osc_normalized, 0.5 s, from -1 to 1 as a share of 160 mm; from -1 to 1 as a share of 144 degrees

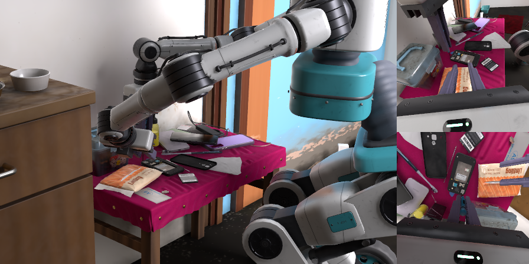R 559 -37 76, 3 2 -100, 34 94 3, 13. L 509 76 80, -1 -82 -57, -100 1 0, 30. Base. Camera -95 1618 706, 27 -91 -32, -96 -29 2

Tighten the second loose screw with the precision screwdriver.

[0.001, 0.003, 0.003, 0.011, 0.009, -0.435, 1.00, 0.000, 0.000, 0.000, 0.000, 0.000, 0.000, 0.53, 0.000, 0.000, 0.000]
